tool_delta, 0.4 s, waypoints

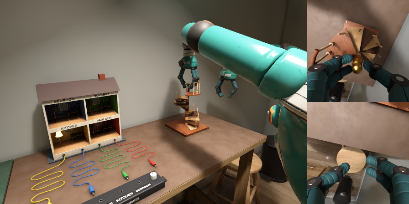R 411 245 941, 0 100 0, -76 0 65, 30, tips 0 -24 145, 12 23 146, -12 23 146. L 174 170 855, 0 100 0, -73 0 68, 19, tips 0 18 145, 12 -17 147, -12 -17 146. Base. Camera 1183, -1 29 96, 100 2 0

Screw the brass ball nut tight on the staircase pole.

R500500500500500500501t500500500i500500500m500499500 L501500500500500394500t500500500i500500500m500500500 B500500500
